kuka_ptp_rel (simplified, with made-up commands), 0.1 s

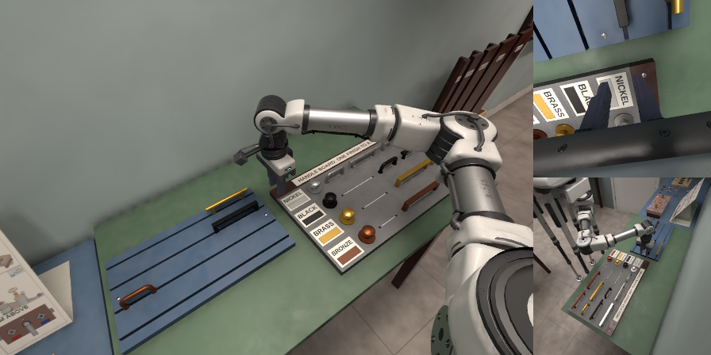R joints 58 90 -85 107 -89 95 -41, 723 -37 93, 0 -1 -100, 100 1 0, 30. Torso joints 625. Base. Camera 310 203 613, 63 -32 -71, -53 -85 -8

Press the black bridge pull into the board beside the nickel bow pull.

PTP_REL {A1 -3.09, A2 0.18, A3 -0.22, A4 -0.70, A5 0.06, A6 -0.22, A7 2.40}
